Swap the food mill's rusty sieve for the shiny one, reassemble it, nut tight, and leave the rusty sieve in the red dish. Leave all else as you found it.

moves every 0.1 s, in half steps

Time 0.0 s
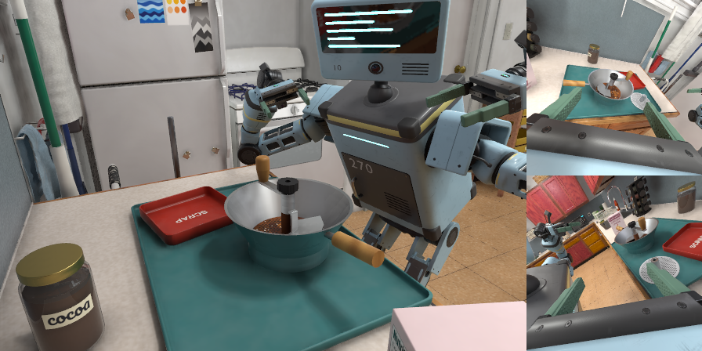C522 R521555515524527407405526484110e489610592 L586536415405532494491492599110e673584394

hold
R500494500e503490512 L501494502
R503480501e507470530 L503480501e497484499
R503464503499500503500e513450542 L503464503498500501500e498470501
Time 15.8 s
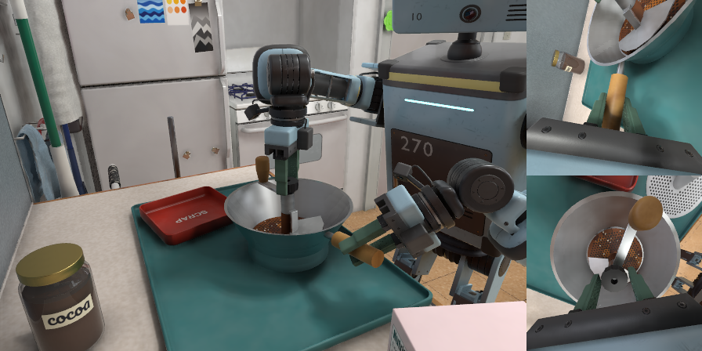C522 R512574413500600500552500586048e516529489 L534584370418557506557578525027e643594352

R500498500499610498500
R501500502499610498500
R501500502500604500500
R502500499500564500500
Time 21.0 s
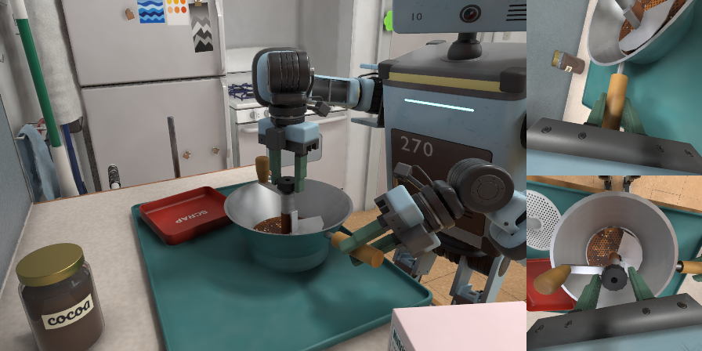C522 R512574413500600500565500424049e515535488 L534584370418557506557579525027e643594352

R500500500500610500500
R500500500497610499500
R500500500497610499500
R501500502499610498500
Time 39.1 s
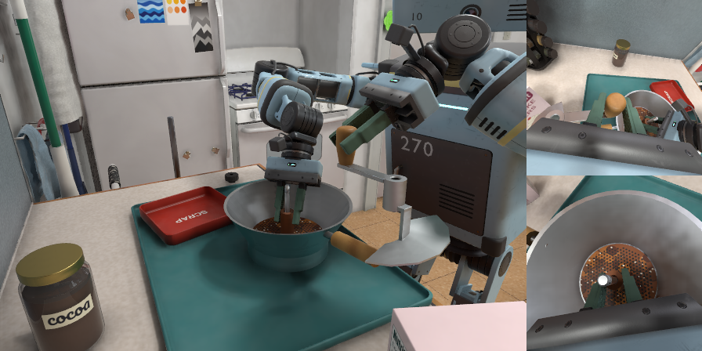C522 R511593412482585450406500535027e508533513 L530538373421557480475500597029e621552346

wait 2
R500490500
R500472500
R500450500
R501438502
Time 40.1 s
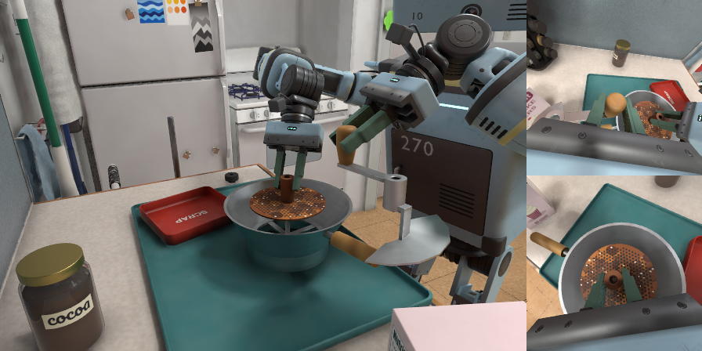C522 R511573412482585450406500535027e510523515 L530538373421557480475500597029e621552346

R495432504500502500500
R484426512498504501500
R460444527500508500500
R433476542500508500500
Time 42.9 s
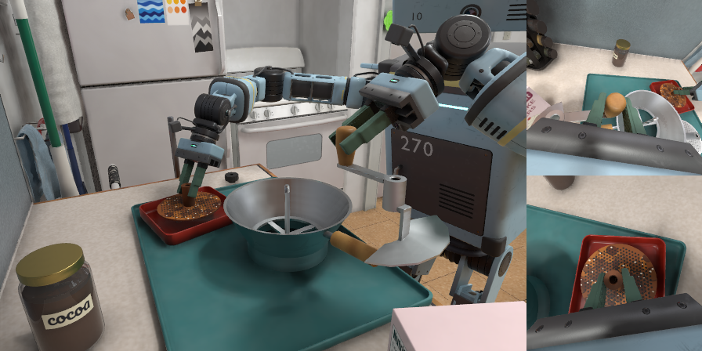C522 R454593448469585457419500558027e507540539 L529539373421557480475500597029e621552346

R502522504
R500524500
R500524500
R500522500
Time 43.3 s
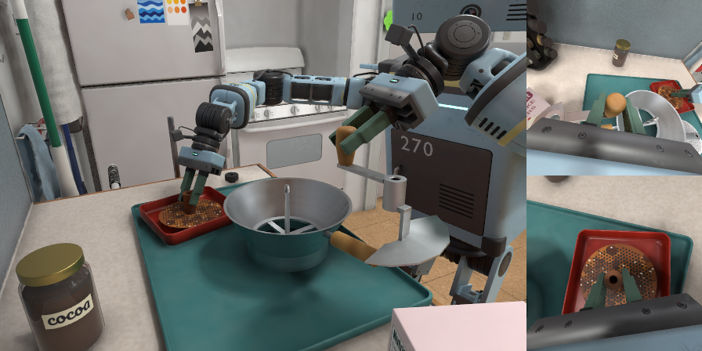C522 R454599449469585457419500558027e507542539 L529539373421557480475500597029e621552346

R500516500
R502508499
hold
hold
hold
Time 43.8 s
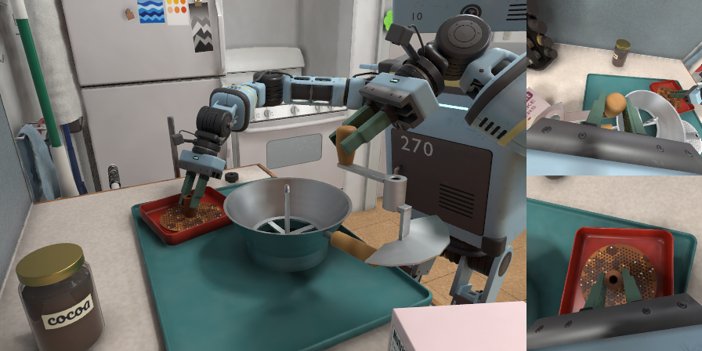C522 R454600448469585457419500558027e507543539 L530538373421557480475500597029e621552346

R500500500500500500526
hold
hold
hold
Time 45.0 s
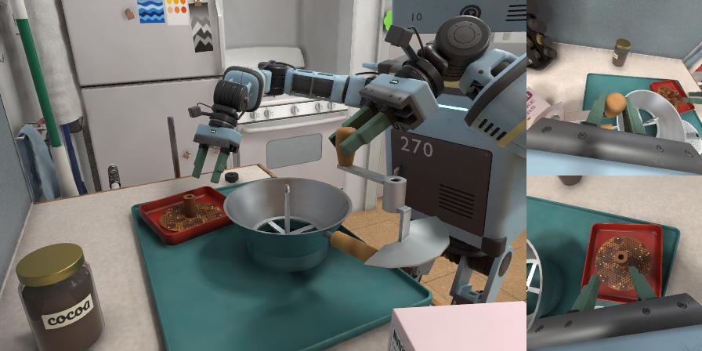C522 R465586455469585457419500559053e510536550 L529539373421558480475500597029e621553345

R597496543500498500500
R599500542
R598504540
R598502540
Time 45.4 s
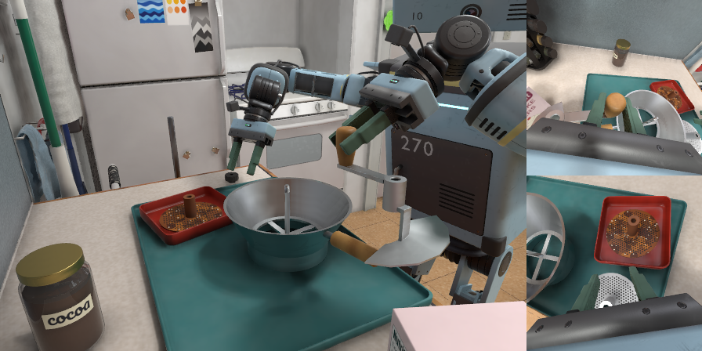C522 R486585464469585457418500558053e516537563 L529539373421557480475500597029e621552346

R592506537500498500500
R565520525
R533532513
R511524504
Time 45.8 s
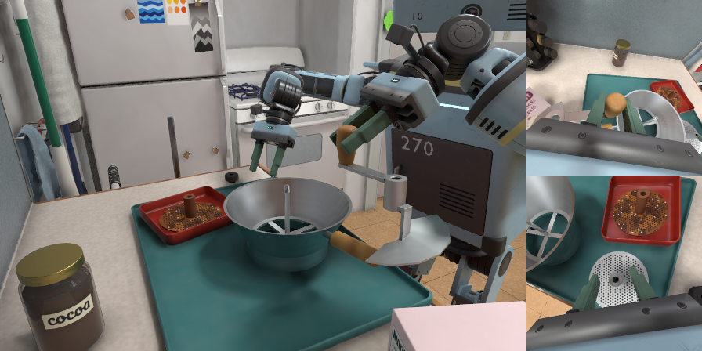C522 R500589470469585457418500557053e520540570 L530539373421557480475500597029e621552346

hold
hold
hold
R500516500
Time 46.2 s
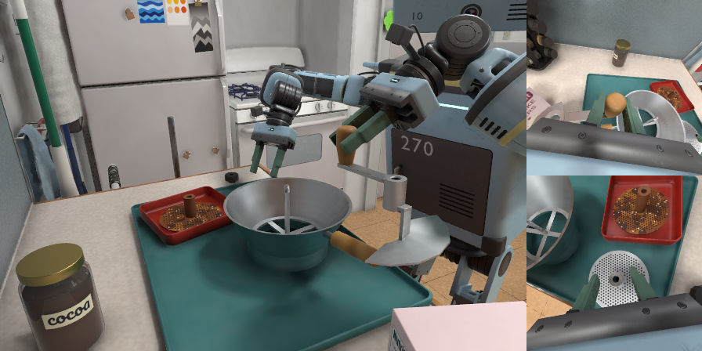C522 R500589470469585457418500557053e520541570 L530538373421557480475500597029e621552346

R501530497e497502499
R501538497e497504497
R500536500
R503534501
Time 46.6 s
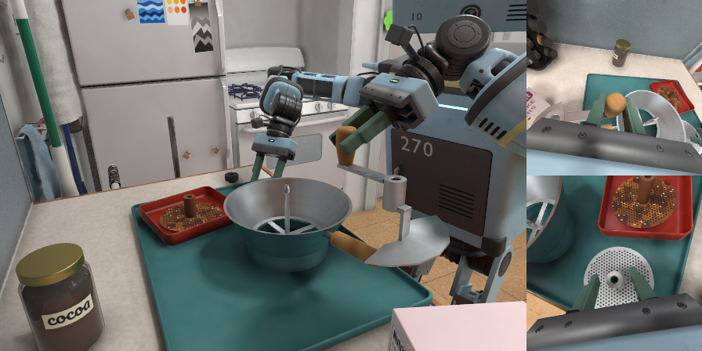C522 R501598470470585457418500557053e519542570 L530538373421557480475500597029e621553345

R501528502
R500516500
hold
hold
R500500500500500500460
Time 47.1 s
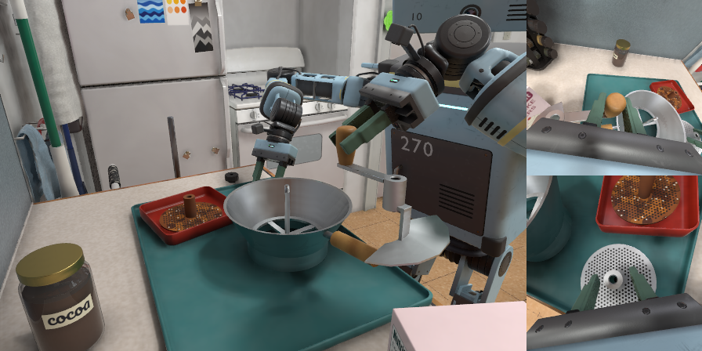C522 R501601470469585457418500557053e519543570 L530538373421557480475500597029e621552345

R500500500500500500460
R500500500500500500460
R500500500500500500463
hold
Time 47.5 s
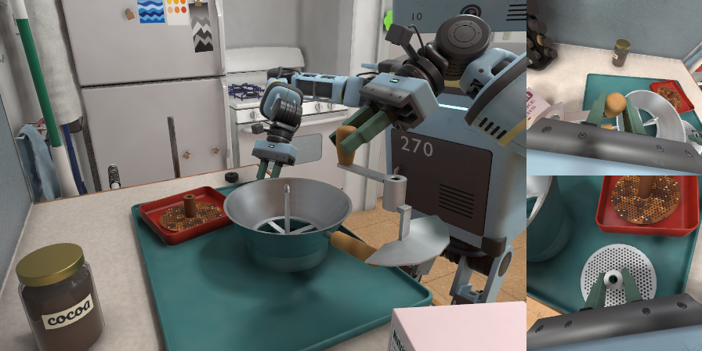C522 R501601470469585457418500557027e519543570 L530538373421557480475500597029e621552346

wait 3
R500496500
R500482500
R500460500
R503432501500496500500
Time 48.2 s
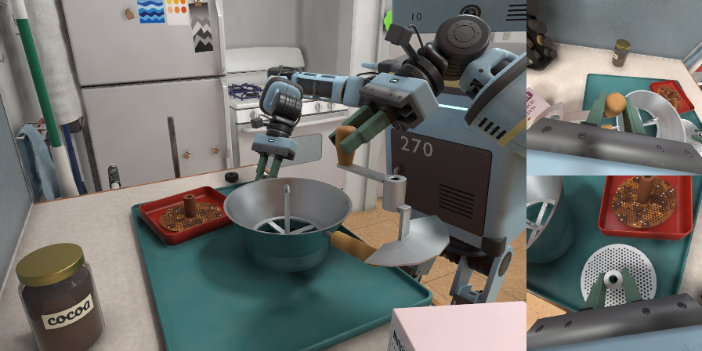C522 R501595470470585457418500557027e519542570 L529538373421557480475500597029e621552345

R503410501500494500500
R503398501500494500500e507466506
R502398499500492500500e505462497
R503398492500492500500
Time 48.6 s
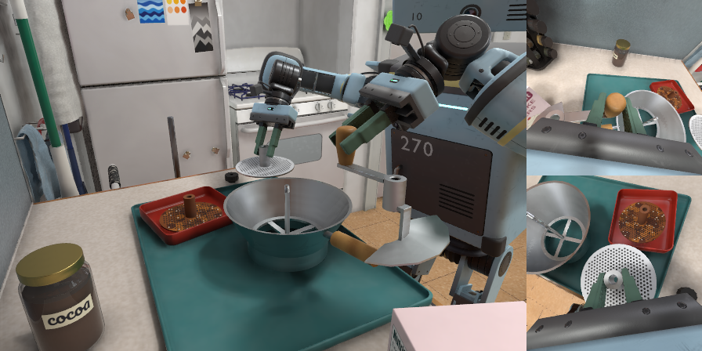C522 R501573469473585455415500552027e520536571 L530538374421557480475500597029e621552346

R504404480500492500500
R510428451501490502500
R515450423499490503500
R517474404498492501500e471456414
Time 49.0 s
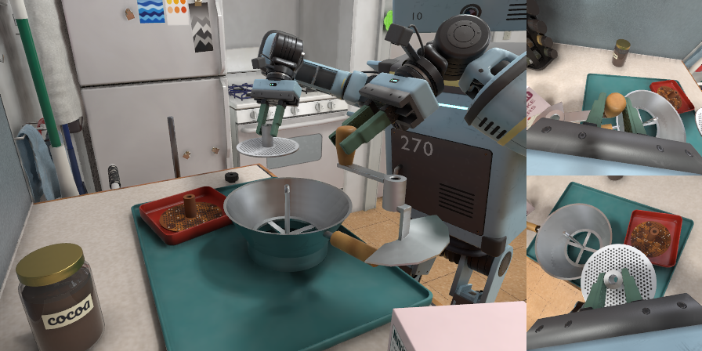C522 R503559457476585453411500546027e516527560 L529539373421557480475500597029e621552346

R517492399500494500500
R517498399500492500500
R519498399498492501500
R519498399498492501500
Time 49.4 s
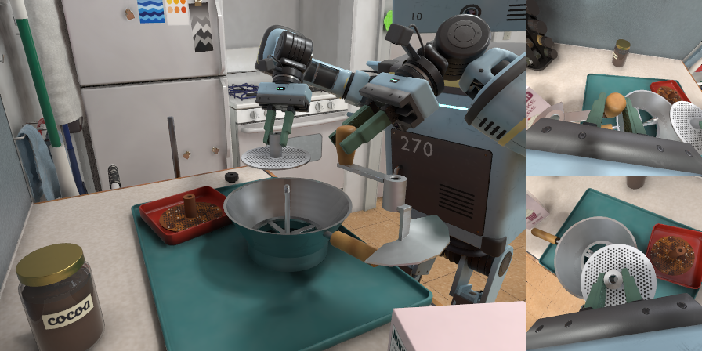C522 R507559434478585452409500541027e512521539 L529538373421557480475500597029e621552346

R517498399500492500500e495482403
R516498402500494500500e501484407
R515502414498494501500e503494417
R511514442498494501500e502504446
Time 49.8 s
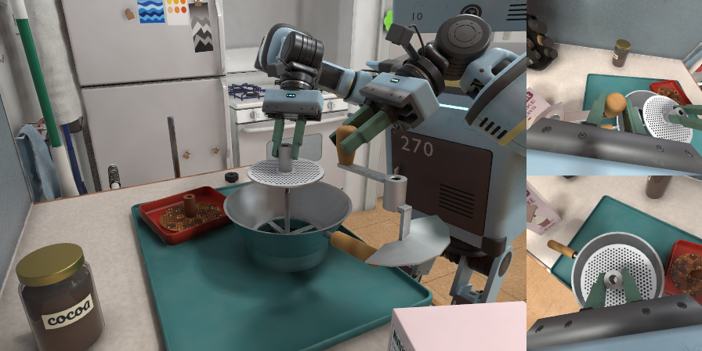C522 R511560414481585451407500536027e511518519 L530538373421557480475500597029e621552346

R504522471e499510474
R500514491497498499500e498508492
R500504500
R501500502500500500500
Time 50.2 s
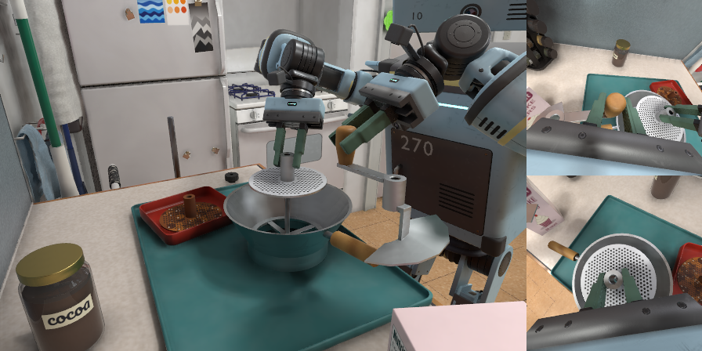C522 R511563412482585450406501535027e511520515 L529538374421557480475500597029e621552346

hold
R500498500
R498502501
R499510503
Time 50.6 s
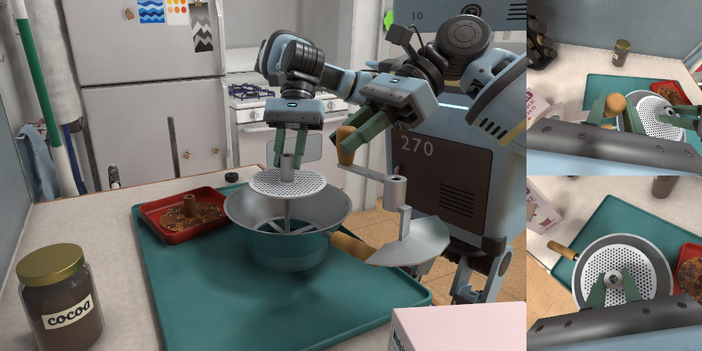C522 R511563412482585450406500535027e511520515 L530538373421557480475500597029e621552346

R499514503
R500512500
R500510500
R503508501
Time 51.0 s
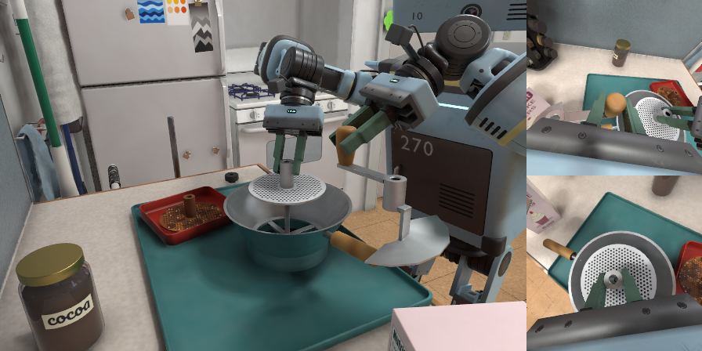C522 R511566412482585450406500535027e511521515 L529539373421557480475500597029e621552346

R501504502
hold
hold
hold
R500516500
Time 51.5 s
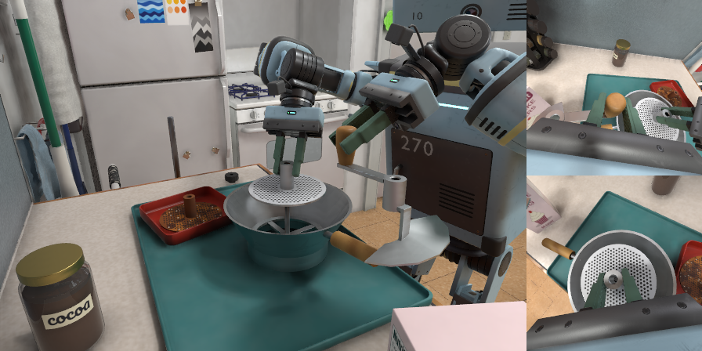C522 R511567412482585450406500535027e511522515 L529538373421557480475500597029e621552346

R500536500
R500554500
R500560500
R502564499
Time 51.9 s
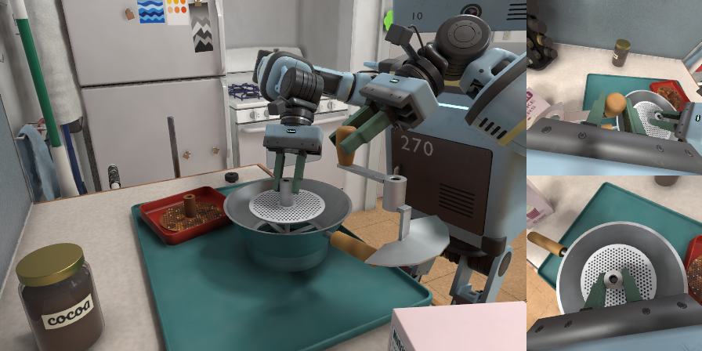C522 R511576412481585451406500535027e509527515 L529539373421557480475500597029e621552346

R500562500e494524496
R500556500e495520498
R500546500e497520497
R502532499e497516497
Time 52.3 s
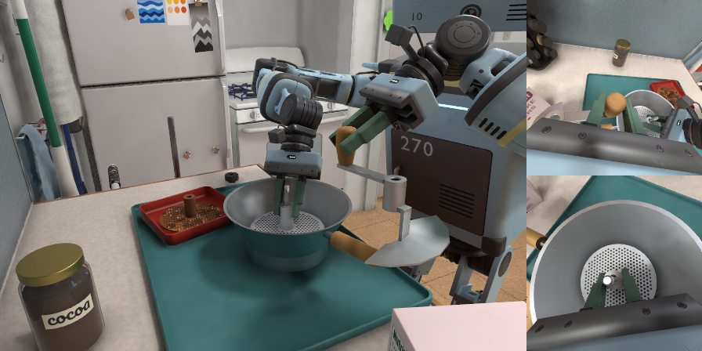C522 R511590412481585450406500535027e508532514 L529538373421557480475500597029e621552346

R501522502e497510499
R501512502
hold
hold
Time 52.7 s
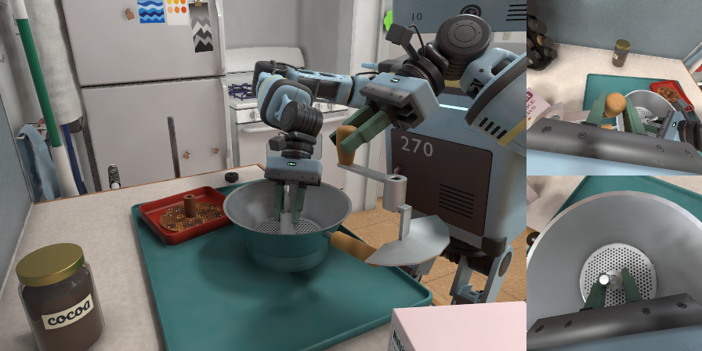C522 R511593412481585450406500535027e508533514 L530538373421557480475500597029e621552345

hold
R500504500500500500528
hold
hold
hold
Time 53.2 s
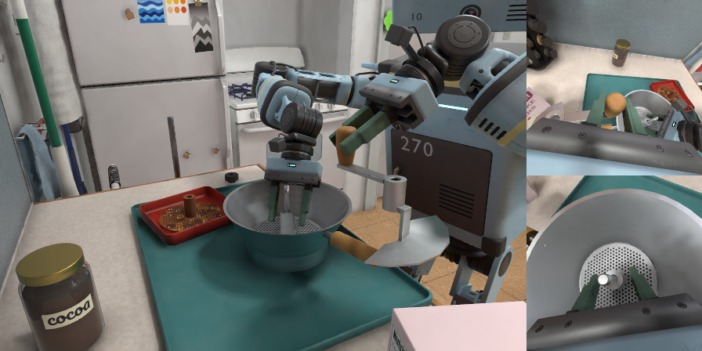C522 R511594412481585450406500535055e508534514 L529539373421557480475500597029e621553345

hold
R500498500
R500488500
R500468500
R501442502
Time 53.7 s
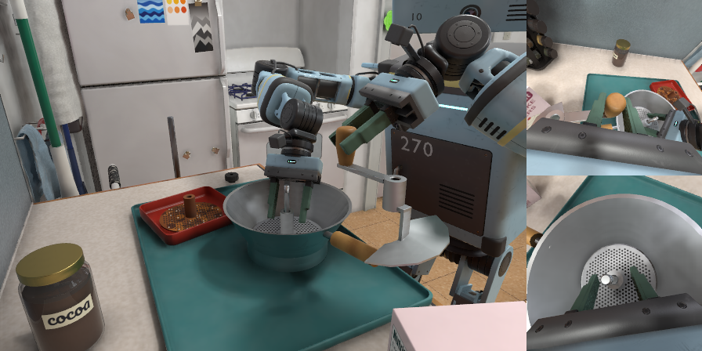C522 R511590412481585450406500535055e508532514 L529539373421557480475500597029e621553345

R501418502
R499406507504500498500
R497404517507500497500e515448508
R488426541511502495500
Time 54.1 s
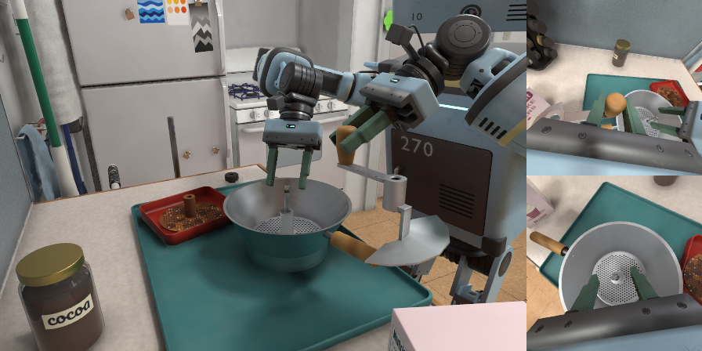C522 R511571414482586452406500535055e510523516 L530539373421557480475500597029e621552346

R475462575513502494500
R463494601513502494500
R461502606512502497500
R463504605512502497500 L496496511
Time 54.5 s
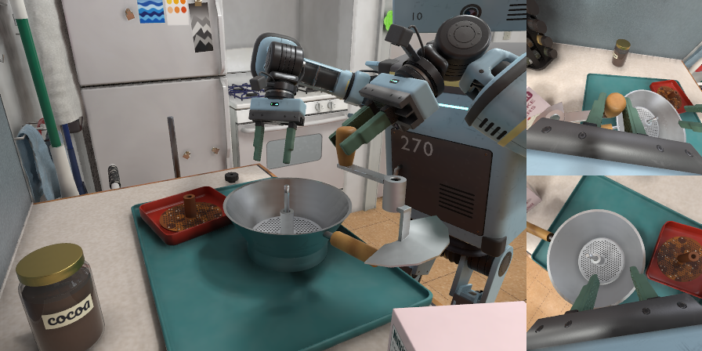C522 R505566430485590460407501536055e510523531 L529539373421557480475500597029e621552346

R465504605513502494500e508510580 L489498523
R464504603513500494500e513510576 L476500544
R462504604511500495500e516514572 L465500567
R463504605511502495500 L456498582
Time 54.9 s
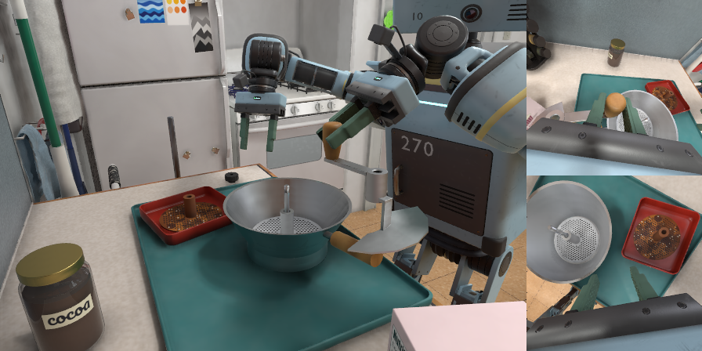C522 R496567456488594468407501537055e512525548 L524538382420557480475500597029e613551350

R464508607514502496500 L454504585
R464504603514502496500 L454500585
R463502601513502494500 L454500585
R463504605513502494500 L455502587
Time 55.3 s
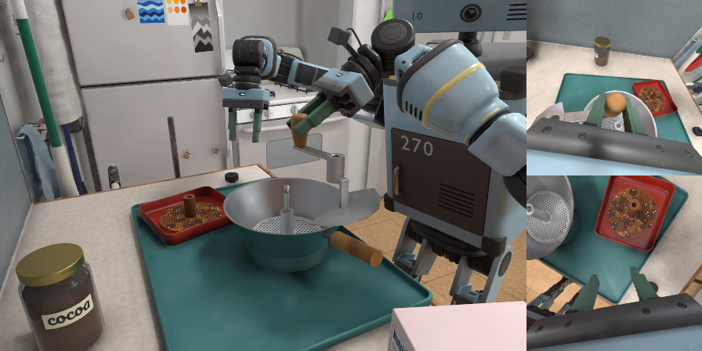C522 R487568479492597477408501538055e517530562 L513539401421557480475500597029e599548362

R463504605512502497500 L455500587
R464512603512502497500e524512542 L455500587
R467524599515502495500 L455500587
R472542581515502495500 L459506578
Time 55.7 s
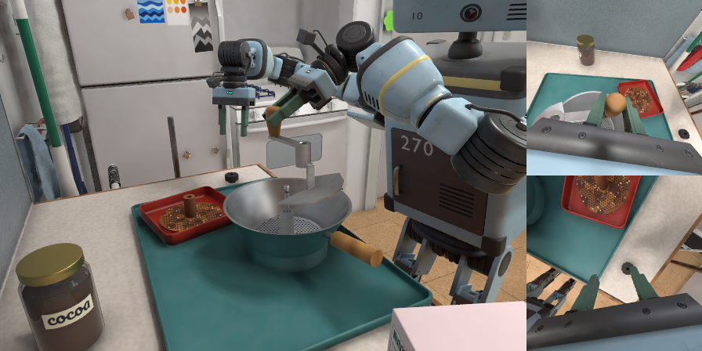C522 R480571501495599487408501539055e522534572 L503539420421557479475500597029e587544377

R479564558513502494500 L467518562
R487580535513502494500 L477528541
R495584513512502497500 L490538520
R501578502510502498500 L498542505
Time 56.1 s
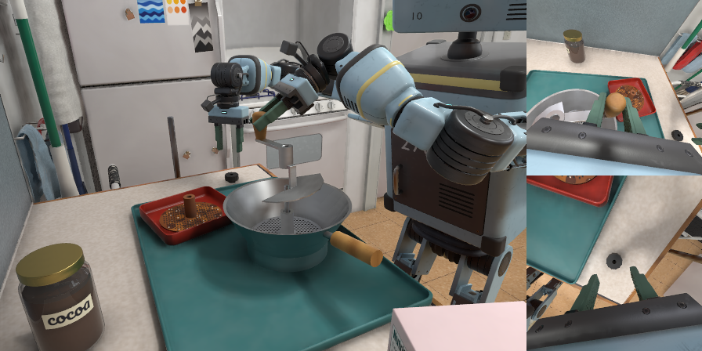C522 R476588511499600496409501541055e522539574 L497546430421557479475500597029e583545386

R502562499 L502538499
R500542500504500498500 L502528499
hold
hold
